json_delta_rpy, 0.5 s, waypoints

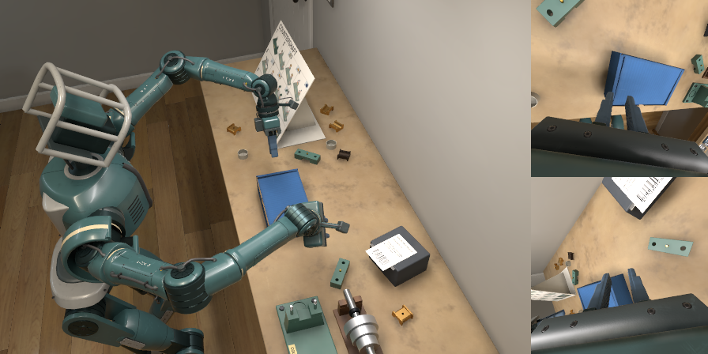R 614 -208 143, 42 45 -79, -14 -82 -55, 30. L 549 125 148, 0 -35 -94, -1 -94 35, 22. Base. Camera 352 -1061 1203, 10 71 -69, 98 -20 -7

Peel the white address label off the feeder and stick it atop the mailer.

{"right": {"position": {"x": 51.6, "y": -89.9, "z": 9.6}, "rotation": {"roll": 14.4, "pitch": 9.5, "yaw": -44.1}}, "left": {"position": {"x": 0.2, "y": 0.4, "z": 0.0}}, "base": {"forward": -0.1, "left": 0.0, "turn_left": 0.0}}
